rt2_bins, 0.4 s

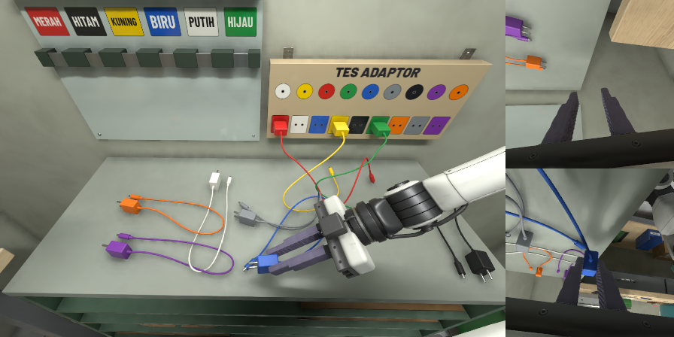R 321 -119 68, 14 77 -62, -98 19 1, 23. L 484 370 214, 70 2 -71, -3 100 0, 40. Base. Head -16 43. Camera 150 -23 501, 70 -20 -68, -28 -96 0

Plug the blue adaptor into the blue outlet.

0 141 102 186 177 166 86 255 128 128 128 128 128 128 174 128 128 128 128 128
